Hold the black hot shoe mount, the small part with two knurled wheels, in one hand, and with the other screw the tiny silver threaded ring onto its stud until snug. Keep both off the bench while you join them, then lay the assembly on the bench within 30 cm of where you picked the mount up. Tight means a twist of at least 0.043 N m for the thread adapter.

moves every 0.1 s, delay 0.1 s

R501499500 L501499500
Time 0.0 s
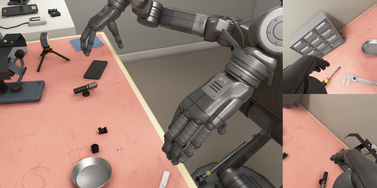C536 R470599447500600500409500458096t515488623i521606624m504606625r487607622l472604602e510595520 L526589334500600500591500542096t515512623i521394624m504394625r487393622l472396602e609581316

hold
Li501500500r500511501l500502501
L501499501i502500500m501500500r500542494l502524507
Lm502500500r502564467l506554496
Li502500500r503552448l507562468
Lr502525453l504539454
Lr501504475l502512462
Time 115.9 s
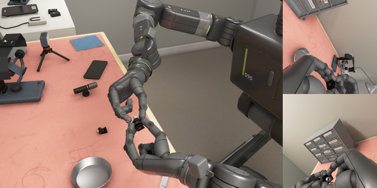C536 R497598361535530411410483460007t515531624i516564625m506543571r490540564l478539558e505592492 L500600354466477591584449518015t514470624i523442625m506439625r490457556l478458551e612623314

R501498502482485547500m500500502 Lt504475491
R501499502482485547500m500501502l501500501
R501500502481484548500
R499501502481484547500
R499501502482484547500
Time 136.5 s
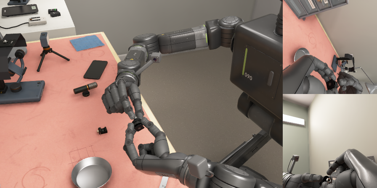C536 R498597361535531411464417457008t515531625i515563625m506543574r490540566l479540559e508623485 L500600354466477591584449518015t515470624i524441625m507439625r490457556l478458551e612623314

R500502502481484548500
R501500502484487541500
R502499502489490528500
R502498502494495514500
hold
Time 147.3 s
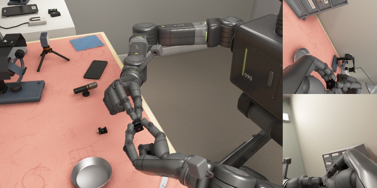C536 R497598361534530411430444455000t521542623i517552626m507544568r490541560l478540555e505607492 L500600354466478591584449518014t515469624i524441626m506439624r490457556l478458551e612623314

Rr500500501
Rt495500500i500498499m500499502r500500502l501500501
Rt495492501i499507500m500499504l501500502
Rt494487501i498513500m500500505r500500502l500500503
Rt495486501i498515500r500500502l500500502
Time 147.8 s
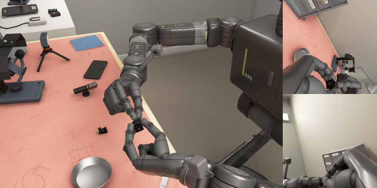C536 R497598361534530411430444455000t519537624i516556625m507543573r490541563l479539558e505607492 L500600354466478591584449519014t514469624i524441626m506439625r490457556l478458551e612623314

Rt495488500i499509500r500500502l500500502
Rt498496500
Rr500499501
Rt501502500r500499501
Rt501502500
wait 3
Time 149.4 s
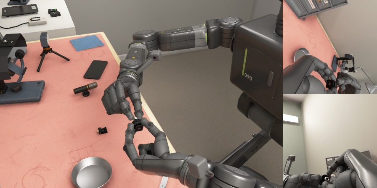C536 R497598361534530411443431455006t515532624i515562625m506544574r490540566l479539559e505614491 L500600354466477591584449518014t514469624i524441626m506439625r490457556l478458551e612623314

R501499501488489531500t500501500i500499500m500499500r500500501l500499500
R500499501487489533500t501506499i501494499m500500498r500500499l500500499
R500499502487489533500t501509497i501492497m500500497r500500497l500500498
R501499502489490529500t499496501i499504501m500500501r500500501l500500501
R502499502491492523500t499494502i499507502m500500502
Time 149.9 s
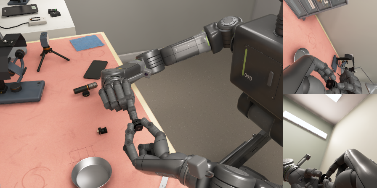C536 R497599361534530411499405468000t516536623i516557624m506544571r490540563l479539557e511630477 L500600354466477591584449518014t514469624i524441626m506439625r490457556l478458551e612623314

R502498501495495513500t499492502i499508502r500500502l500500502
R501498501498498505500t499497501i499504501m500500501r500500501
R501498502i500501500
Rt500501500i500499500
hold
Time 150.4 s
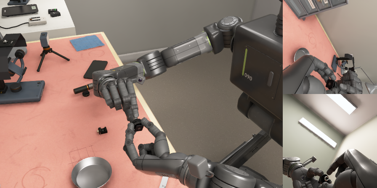C536 R497598361534530411511405472008t515530625i516563625m506544574r490540566l478539559e511629474 L500600354466477591584449518014t514469624i524441626m506439625r490457556l478458551e612623314

R501499501t500507500i500495500
Rt500506500
R501498500t500506500i500495500
Rt500506500i500495500
Rt500501499i500495500
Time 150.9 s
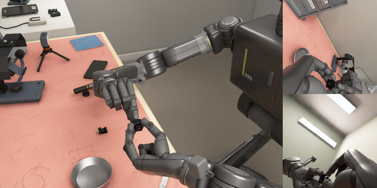C536 R497598361534530411511405472000t515536625i516558626m506544574r490540566l478539559e511629474 L500600354466477591584449518014t514469624i524441626m506439625r490457556l478458551e612623314

Rt501504499i501497499
Rt501508497i501493497m500500499r500501499l501500499
Rt502514496i502490496m500500497r500500497l501500497
R501499502501502496500t502514495i502489496
R501499502504504489500m500500497r500500497
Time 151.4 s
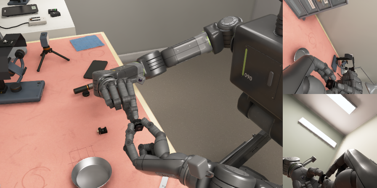C536 R497598361534530411509405471000t514538624i516557626m506544572r490540564l479539557e511629474 L500600354466477591584449518014t514469624i524441625m506439625r490457556l478458551e612623314

R501499502508507480500t503511496m500500497r500500497l501500498
R502499501510509472500i502488496m500500497r500500497l501501498
R502498501512511468500m500500497r500500497l500501498
R502498501513511466500m500500497r500500497l500500498
R502498501513511466500m500500497l500500498
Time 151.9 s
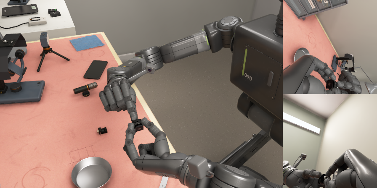C536 R497598361534530411462418458000t513538624i517557626m506544568r490540560l479540554e508625486 L500600354467477591584449518014t514469624i523441625m506439625r490457556l478458551e612623314

R502499501512511465500t504511497m500500497r500501497l500501498
R502499501512511469500
R501499501511509473500i501488495m500500497l500501499
R501499502507506482500
R501499501504503491500t506510497m500501498r499501499l500501499
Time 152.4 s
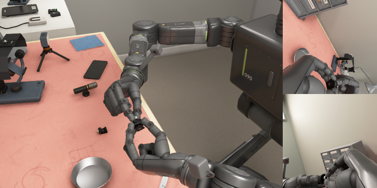C536 R497599361534530411423454455000t513540624i516554625m506544563r490541557l479541552e504603492 L500600354467477591584449518014t515469624i523441625m506439625r490457556l478458551e612623314

hold
hold
Rt504509497i501492497r500502499
R503496501t503506498i501494498r500501500
Rt501502499i500498499
Rt500499500i500501500r500499500
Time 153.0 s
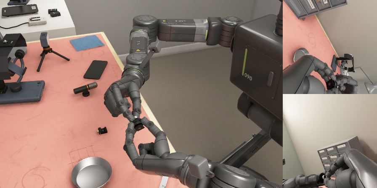C536 R497599361534531411422457455000t515541624i516554624m506545563r490543556l478542551e504600492 L500600354467477591584449518014t515469624i523441625m506439625r490457556l478458551e612623314

Rt500499500r500499500
Rt501499500i500501500
Rt501499500i500501500
Rt502495500i500504500m500500502r500500502l500499501
Rt502494500i499506500l500500503
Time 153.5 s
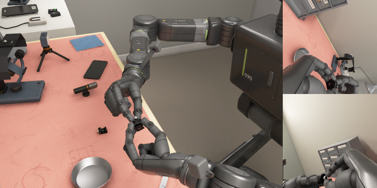C536 R497599361534531411422456455000t513537624i516557625m506545563r490542556l478542551e504600492 L500600354466477591584449518014t515469624i523441625m506439625r490457556l478458551e612623314

Rt503494500i499507500m500499507r500499506l500499504
Rt501497500i499503500m500497506r500499504l501497504
Rm500499507l501498505
Rt500501500m500500505r500500502
Rr500500502
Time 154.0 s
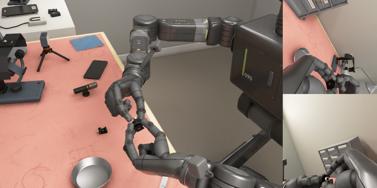C536 R497598361534530411422456455007t515531624i515563625m507543570r490540562l479539556e504600492 L500600354466477591584449518014t515469624i523441625m506439625r490457556l478458551e612623314

Rr500500502l500500502
Rm500500501r500500502 Lt502476491i497515494
R501498501r500500502
R503497501499500501500r500500502
R503496501496497508500
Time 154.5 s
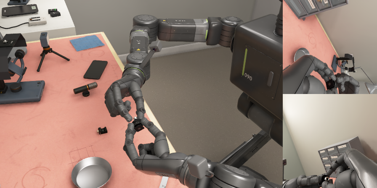C536 R497598361534530411422456455007t515532624i515563625m507543574r490540565l478539560e504600492 L500600354466477591584449518014t514469624i523441625m506439625r490457556l478458551e612623314

R502497501493494517500
R501498501490491526500
R500499501488489532500
R500499502486488536500
R500500502486488536500e514549471
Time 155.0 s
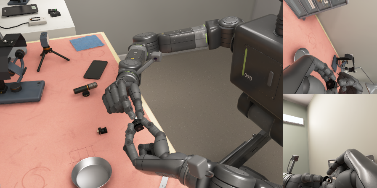C536 R498598361534531411457421456006t515532624i515563625m507543574r490540566l478539560e507621487 L499600354466477591584449518014t514469624i523441625m506439625r490457556l478458551e612623314

R500500502488490531500
R500500502491492524500
R501498502494495514500
hold
hold
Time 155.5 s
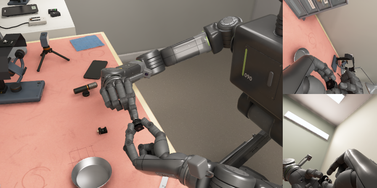C536 R498598361534531411493407465007t515532624i515563625m507543574r490540566l478539560e510630478 L500600354466477591584449518014t514469624i523441625m506439625r490457556l478458551e612623314

hold
R501499501498501499500i500501500
R500500502497501499500t500504499i500497499r500500499l500500499
R500500502496502498500t500501500i500500501r500499500l501500500
R500500502496502498500t500501500i500500501r500499500
Rt500505499i501496499m500500499r500500499l500500499
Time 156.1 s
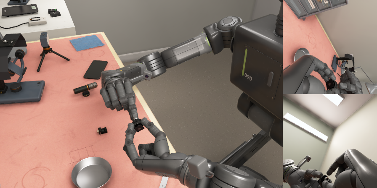C536 R497598361533526409490405469005t515533624i515562625m507543574r490540566l479539559e512634478 L500600354466477591584449518014t514469624i523441625m506439625r490457556l478458551e612623314

Rt501511497i502490497m500500497r500500497l500500497
Ri501490497
Rm500500497r500500497l501501497
Rt500506498i500497499m500500497r500500497
Rt500510497i501493498m500500497l501501498
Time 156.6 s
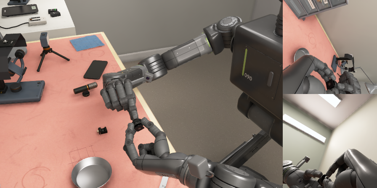C536 R497598361532525409489405470000t516537623i516556624m507543571r490540563l479539557e512635478 L500600354466477591584449518015t514469624i523441625m506439625r490457556l478458551e612623314

Rt501515494i502488495m500500497r500500497l500500498
R500497501t502516494m500500497l500500498
Rt502517494i502487495m500500497r500501497l500500498
Rm500500497l500501498
hold
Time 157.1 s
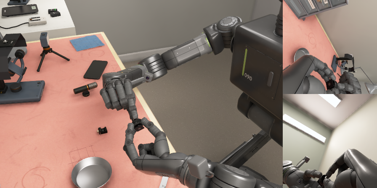C536 R497598361532525409489405470000t515538623i516555624m507544566r490540558l479540553e512634478 L500600354466477591584449518015t514469624i523441625m506439625r490457556l478458551e612623314

R501498502501501497500m500501498r499501499l500501498
R501498502503503491500
R501498501505505484500
R501498501507506478500t503517494m500501499r500501499
R501498501508507474500 Lt501476492m500511496
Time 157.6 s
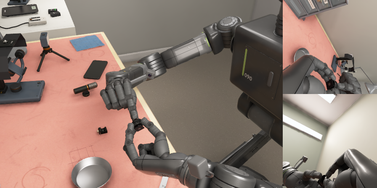C536 R497598361532525409478408467000t514538623i516555624m507545563r490541557l478541551e511634481 L500600354466477591584449518015t514469624i523441625m506439625r490457556l478458551e612623314

R501497501509507473500
R501498501508507475500
R500498501507506479500t507517494r500501499
R500499501505504486500
R499499501503502494500
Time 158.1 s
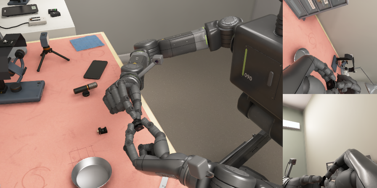C536 R498598361532524408437433460000t513538623i517554624m507545563r490542556l478541551e506620490 L500600354466477591584449518015t514470624i523441625m507439625r490457556l478458551e612623314

hold
hold
hold
Rt503509497i501495498
Rt500499500i500499500
Ri500501500
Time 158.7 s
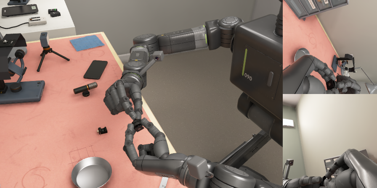C536 R498598361532525409435436460000t513538623i517554624m507545563r490543556l478541551e506618490 L499600354466477591584449518015t514470624i523441625m507439625r490457556l478458551e612623314

Rt500499500i499502500
Rt501500500i500502500 Lt503476491i498514495
R501499501500500500500t501499500i500503500
Rt501498499i500503500
Ri500501500
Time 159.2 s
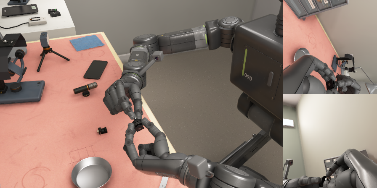C536 R497598361532525409435436460003t513534624i516557624m507545563r490543556l478541551e506618490 L500600354466477591584449518015t513470624i523442625m507439625r490457556l478458551e612623314

hold
hold
hold
Lt505476491m499512494
hold
hold
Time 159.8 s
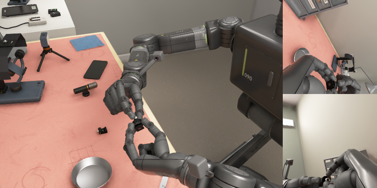C536 R497598361532525409435436460004t513532623i516558624m507545563r490543556l478541551e506618490 L500600354466477591584449518015t513470624i523442626m506439625r490457556l478458551e612623314

hold
Rt500499501i499501500m500500502r500499501l500499501
Rt501498501i499504501r500497503l501497503
Rt501498501i499505501m499499505r500498506l500498505
Rt501498501m499498508r500499504
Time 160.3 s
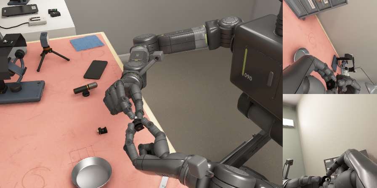C536 R497598361532525409435436460006t513531624i516559624m507545564r490541557l478540552e506618490 L500600354466477591584449518015t514470624i523441626m506439625r490457556l478458551e612623314

R500499501499500501500t501500501i500501501m499499509r500500507l500500506
R500500502498499505500t501504499i500497499
R500501502496497510500t501501500i500499500
R500500502495496515500
R500499501494495518500
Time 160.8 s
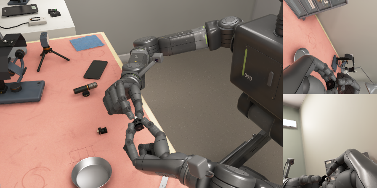C536 R497598361532525409442429460005t515532624i516561625m506544574r490540566l478539559e507624488 L500600354466477591584449518015t514470624i523441626m506439625r490457556l478458551e612623314

R501498501492493524500
R500499502490492528500e514532475
R500500502490493526500
R501500502492495521500
R501499502495496513500
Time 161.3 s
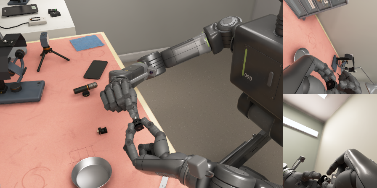C536 R497598361532525409476409467007t515531624i516562625m506544574r490540566l478539559e512635480 L500600354466477591584449518015t514470624i523441626m506439625r490457556l478458551e612623314

R501499502
hold
R501498501
hold
R501498501t500505500i500497500
R502498501
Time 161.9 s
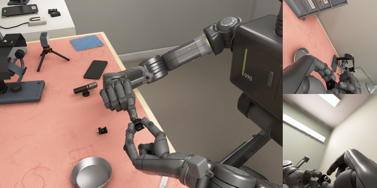C536 R497598361532525409488405470007t515531624i516562625m506544574r490540566l478539559e513636477 L500600354466477591584449518015t514470624i523441626m506439625r490457556l478458551e612623314

Rt500505500i500496500
Rt500501500i500496500
Rt500499500i500496501
Ri500496500
Ri501494500
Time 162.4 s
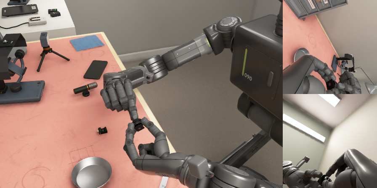C536 R497598361532525409488405470002t515534625i516557626m506544574r490540566l478539559e513636477 L500600354466477591584449518015t514470624i523441626m506439625r490457556l478458551e612623314

Rt501506498i501494498
R501498502501501497500t502518494i503485493m500500498r500500498l501500498
R501498502503503491500t503527489i505476488m500500497r500500497
R501499501505505484500t503529487i505475486l501501497
R501499501507506479500m500500497r500500497
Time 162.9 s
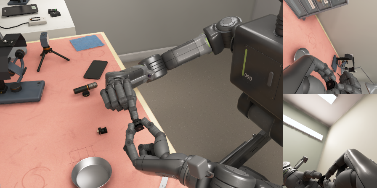C536 R497598361532525409480407468000t514536624i517553625m506544572r490540564l479539558e512635479 L500600354466477591584449518014t514470624i523441626m506439625r490457556l478458551e612623314

R501498501508506476500t506527488i505476487m501500497r500500497l501500498
R501498501509507475500t508527488m501500497l500500498
R501499501508507476500t510527488i504477488m500500497r500500497l500500498
R500499501507506480500t512527489m500500497l500500498
R500500501505504486500
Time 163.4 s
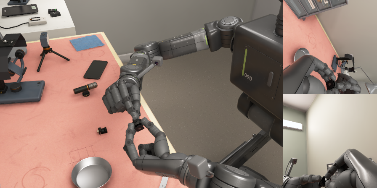C536 R497598361532524408440431461000t509537623i518551624m506544567r490540559l479540554e507622489 L500600354466477591584449518014t514470624i523441626m506439625r490457556l478458551e612623314

Rt513527488m500500497r500501498l500501498
hold
hold
Rt514527488i503478489m500501498r499501499l500501499
Rt511521492i502483492m500501499
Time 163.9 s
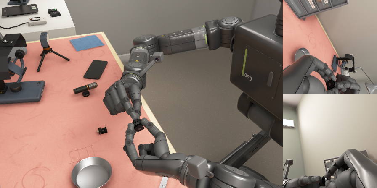C536 R497598361532525408435435460000t509538623i518552624m506544564r490541557l479541552e506619490 L500600354466477591584449518014t515470624i523441626m506439625r490457556l478458551e612623314

Rt504507498i501494497m500500501r500500499
Rt499499500i500500499m500499501r501499501l500499501
Rt499498500i499501500
Rt500498500i499501500
Rt501498500i500502500
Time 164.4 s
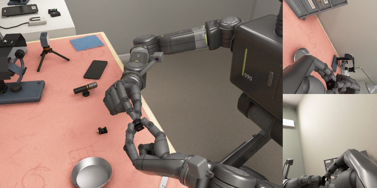C536 R497598361532525408435435460000t508535623i517554625m506544564r491540558l478540552e506619490 L500600354466477591584449518014t515470624i523441626m506439625r490457556l478458551e612623314

Rt502495500i500506500m500500502r500500501l501500501
Rt504492500i498511500m500501504r499500503l500500503
Rt505495501i498511501m500500504r499499504
Ri498506501m500497505l500499502
Rm500498505r500500502l500500502
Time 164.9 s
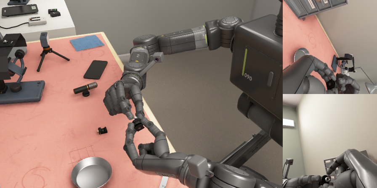C536 R497598361532525408435435460012t514528624i516566625m506544569r490539562l478540555e506619490 L500600354466477591584449518014t515470624i523441626m506439625r490457556l478458551e612623314

Rr500500502
Rt501500500r500500502l500500503
Rm500501502r500500502l500500502 Lt502476491
Rr500500502
Rl501500501
Rm500501501r500501502
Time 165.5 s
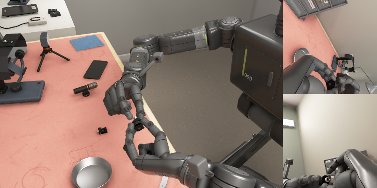C536 R497598361532525408435435460012t515528624i515566626m507543573r490540565l478540558e506619490 L500600354466477591584449518014t515470624i523441626m506439625r490457556l478458551e612623314

hold
Rl500499501
hold
R500499502499499503500t500501500i500498500
R500499503497498507500t501508498i501491498m500500499r500500499l500500499
R500500503496496513500t500502500i500497500m499500500l501500500
R501500502494495517500t501506499i501494498l501500499
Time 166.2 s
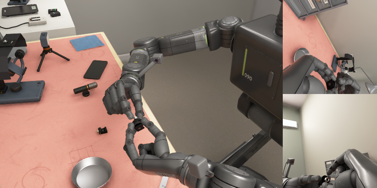C536 R497598361532525409443428460005t515532623i516560625m506544574r490540566l478539559e507623489 L500600354466477591584449518014t515470624i523441626m506439625r490457556l478458551e612623314

R500499502493495518500t501512497i502488496m500500497r500500497l500501498
R501500502493495518500t500499500i500499500m500500501r500500501l500500501
R500499502495496515500t499496501i498506502m500500501r500500501l500500501
R500499501497498508500t499495501i498508502m500500502
Ri499505501
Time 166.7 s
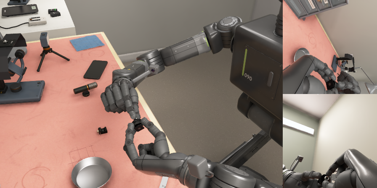C536 R497599361532525409466413464005t515532624i516560625m506544574r490540566l479539560e510633484 L500600354466477591584449518014t515470624i523441626m506439625r490457556l478458551e612623314

Ri500501500
R501498502500500500500
Rt500502500i500498500
R501498501t501505499i501495499
R502499501499500500500t500502500i500499500
Rt501505499i501495499r500500499
